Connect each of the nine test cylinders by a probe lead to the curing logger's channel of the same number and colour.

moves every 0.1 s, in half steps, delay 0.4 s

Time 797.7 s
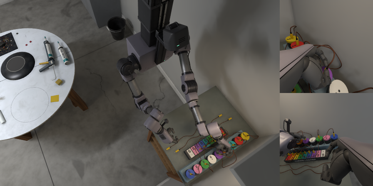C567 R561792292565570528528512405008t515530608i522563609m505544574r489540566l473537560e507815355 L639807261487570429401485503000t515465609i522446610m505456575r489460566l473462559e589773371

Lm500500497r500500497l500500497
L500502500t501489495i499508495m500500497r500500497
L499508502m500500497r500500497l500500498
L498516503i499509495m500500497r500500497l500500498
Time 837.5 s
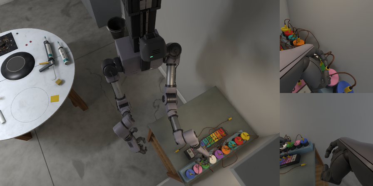C567 R512792276570570514507512401009t516530608i522563609m505543574r489540566l473538560e472815349 L601803245488564424401485504000t514464608i522444610m505454562r488457556l472460551e557792357

L497512484
L495508490
L492506493
L489504494t502490496i499510494m500500501
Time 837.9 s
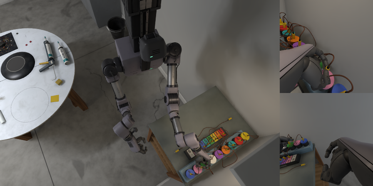C567 R512792276570570514507512401009t516530608i522563609m505543574r489540566l473538560e472815349 L602806240487562422401484504000t514464608i522444610m505454562r488457556l472460551e560789355

L489502496t503489495i499511493
L492500498t503487494i499513492
Lt504486493i499514491
L498502499t503490496i499510494m500500499
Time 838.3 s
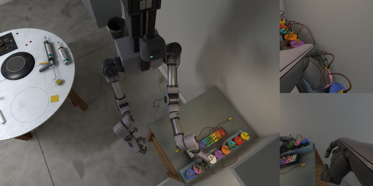C567 R512792276570570514507512401009t516530608i522563609m505543574r489540566l473538560e472815349 L601807239487562422401484504000t514464608i522444610m505454562r488457556l472460551e559788354

L500504500t502491496i499509494
L500506500
L500508500i499509495
L500508500t503491496i499510494m500500501
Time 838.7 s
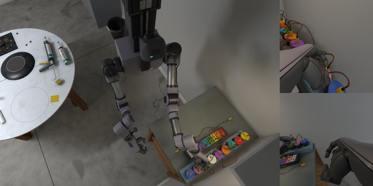C567 R512792276570570514507512401009t516530608i522563609m505543574r489540566l473538560e472815349 L600807238487562422401484504000t514464608i522444611m505454563r488457556l472460551e559788354

L500506500t503489495i499511493
Lt503487494i499513492
Lt503485493i499514491
Lt504484491i499516489
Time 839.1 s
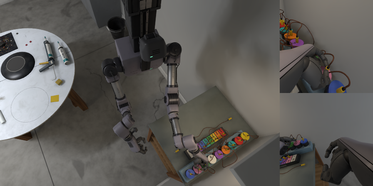C567 R512792276570570514507512401009t516530608i522563609m505543574r489540566l473538560e472815349 L600808238487562422401484504000t514464609i522444611m505454562r488457556l472460551e559788354

Lt504482490i499517488
hold
L500500500
L500492500
L500484500
L501480503
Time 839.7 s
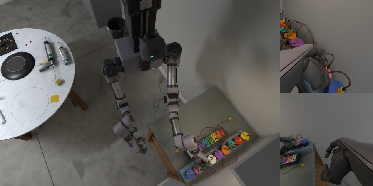C567 R512792276570570514507512401009t516530608i522563609m505543574r489540566l473538560e472815349 L600808238487562422401484504000t514464609i522444611m505454563r488457556l472460551e559788354

L501480515502500501500t504487493i499513491m500500499
L501482530t503492496i499509494
L502488539503500499500
L505490537i499509495
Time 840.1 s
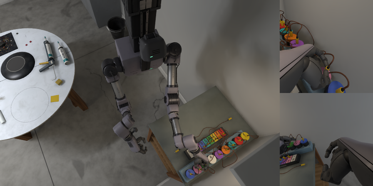C567 R512792276570570514507512401009t516530608i522563609m505543574r489540566l473538560e472815349 L600805239487562423401484504000t514464609i522444611m505454563r488457556l472460551e559787354

L503494522
hold
hold
L500498500m500500501
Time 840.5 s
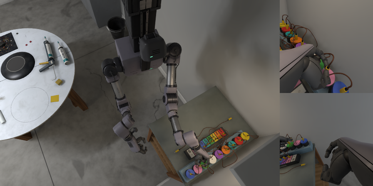C567 R512792276570570514507512401009t516530608i522563609m505543574r489540566l473538560e472815349 L601802247487563423401484504000t514464609i522444611m505454562r488457556l472460551e557793357

hold
L502504494502502501500
L506510483505502497500
L509514473505502497500
L507516473
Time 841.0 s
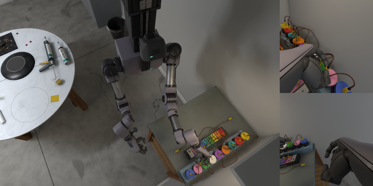C567 R512792276570570514507512401009t516530608i522563609m505543574r489540566l473538560e472815349 L601802247487563423401484504000t514464609i522444611m505454562r488457556l472460551e556794358

L504514476
L499514483
L496510488
L492506491
